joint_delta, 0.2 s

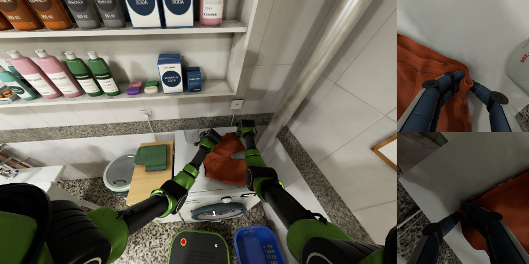R joints 1 39 51 -3 -40 -168, 803 -233 904, 19 7 -98, -97 17 -17, 0, tips 0 -3 146, 12 4 146, -12 7 148. L joints -27 27 73 -36 -76 -118, 652 5 905, 9 -2 -100, 84 54 6, 0, tips 0 9 146, 12 -5 147, -12 -5 148. Torso joints 670. Base. Head 5 48. Camera 114 6 1674, 66 6 -75, 9 -100 0

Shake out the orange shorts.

R501483569499454503500t500533477i500475485m500471483 L495491531496496481500t500465477i500525485m500529483 B500500500
